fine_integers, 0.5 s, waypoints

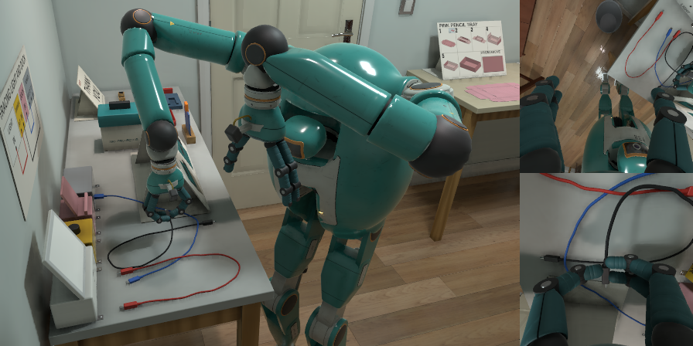R 385 -225 60, -1 0 -100, 93 -35 0, 4, tips 0 -13 129, 12 7 129, -12 9 131. L 426 104 334, 0 0 -100, 0 -100 0, 126, tips 0 75 145, 12 -74 147, -12 -74 147. Base. Camera 962 552 757, -66 -55 -51, -66 75 4
38530,-22549,5997,-25836,-17831,77,392,0,-1275,12892,1151,707,12935,-1151,947,13060,42650,10437,33429,31403,3,30,12610,0,7514,14544,1151,-7406,14655,-1151,-7406,14655,0,0,0

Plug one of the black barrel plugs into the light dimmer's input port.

41935,-25197,5842,-19831,-24353,26,0,0,-35,12099,1151,-175,12433,-1151,-166,12453,42713,10495,33434,31413,7,-12,12610,0,7514,14544,1152,-7405,14655,-1151,-7406,14654,-57,18,-2
